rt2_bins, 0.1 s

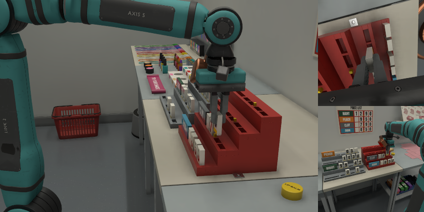R 598 24 125, -1 0 -100, -95 -30 1, 11. Camera 624 -823 432, -19 93 -31, 98 20 -1

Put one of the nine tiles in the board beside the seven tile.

0 128 128 128 128 128 128 255
